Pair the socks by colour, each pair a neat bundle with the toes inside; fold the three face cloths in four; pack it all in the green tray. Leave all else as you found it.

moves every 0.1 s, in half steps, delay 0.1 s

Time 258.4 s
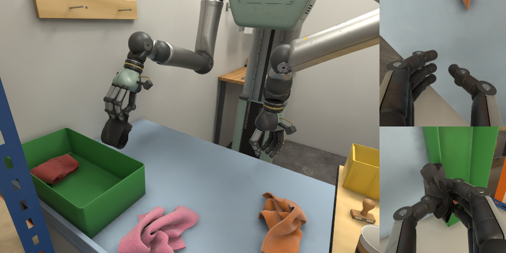C526 R448577417474589461451453426007t500491642i523505644m500516647r477508645e517549508 L568600413500600500406500467018t500518645i523483647m500483646r477483647e621491377

hold
B503501500
B512502500
B525504500
B536506500
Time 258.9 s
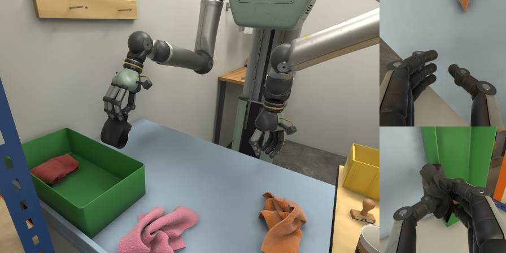C526 R447576415474588461451453426007t500491642i523505644m500516647r477508645e516549507 L567600411500600500406500467018t500518645i523483647m500483646r477483647e620491375

R498504492 B543507500
B546507500
B543507500
B535506500
B526505500
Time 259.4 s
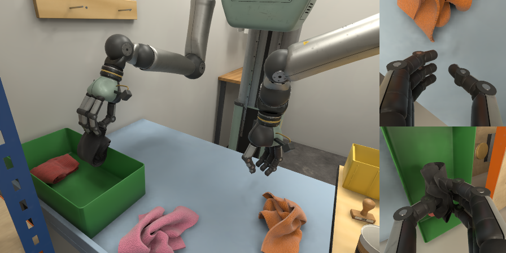C526 R437578392474589462451454426007t500491642i523505644m500516647r477508645e507549486 L556601388500600500406501466018t500518645i523483647m500483646r477483647e611491355

B512502501
hold
hold
hold
hold
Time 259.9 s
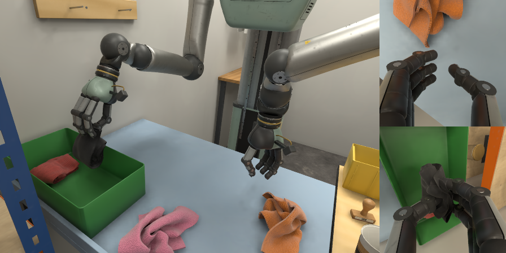C526 R436577389474588461451453426007t500491642i523504644m500516647r477508645e505549481 L556600385500600500406500466018t500518645i523483647m500483646r477483647e608491349

hold
hold
hold
hold
hold
